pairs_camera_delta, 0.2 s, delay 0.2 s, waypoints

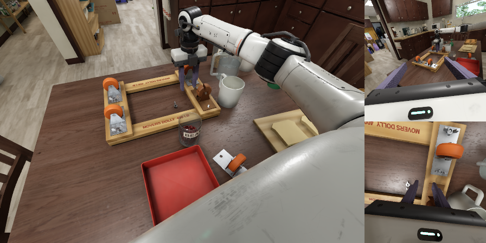R 26 -159 680, 0 63 77, 94 -27 22, 46. L -477 62 198, 53 -53 66, 84 42 -34, 128. Base. Head -29 50. Camera 500, 0 -64 -77

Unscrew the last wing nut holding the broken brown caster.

R: position x=+23 y=+24 z=-20 rotation rx=-0.4 ry=+0.4 rz=+0.4 grip=-1 | L: position x=+0 y=+0 z=-1 | base forward=+0 left=+0 turn_left=+0.0
